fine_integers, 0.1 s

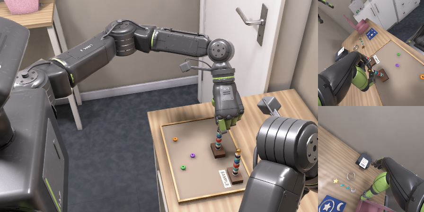R 573 -194 303, 0 0 -100, 100 0 0, 96, tips 15 -12 123, 21 106 124, 4 106 125, -13 107 122, -28 104 102. L 521 183 114, 0 0 -100, 6 100 0, 2, tips 18 -34 106, 18 -57 108, 7 -45 63, -10 -42 56, -22 -42 50. Base. Camera 271 -485 853, 9 73 -67, 98 -17 -5
57324,-19383,30311,-22200,-22197,47,9600,1496,-1195,12309,2111,10564,12424,395,10618,12530,-1254,10668,12163,-2815,10435,10223,52071,18342,11370,-1000,-31379,36,155,1752,-3424,10593,1846,-5697,10770,659,-4461,6280,-991,-4240,5596,-2173,-4175,5044,0,0,0

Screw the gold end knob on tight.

57317,-19403,30422,-22203,-22203,36,9600,1493,-1193,12310,2112,10562,12425,394,10616,12531,-1256,10666,12164,-2816,10434,10224,52057,18308,11455,-1753,-31343,33,34,1788,-3946,10311,1946,-5197,10470,658,-4464,6346,-991,-4340,5596,-2134,-4178,5030,6,-4,-1
